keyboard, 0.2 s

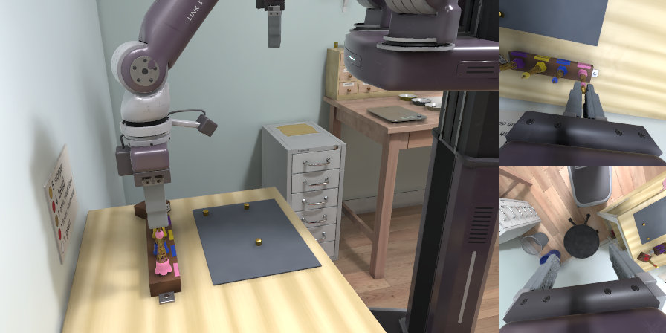R 63 100 1117, 0 100 0, -9 0 -100, 94. L -146 304 559, 1 100 0, 25 0 -97, 11. Base. Camera 431, -1 37 93, 100 2 0

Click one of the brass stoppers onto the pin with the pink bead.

L> f4 x11
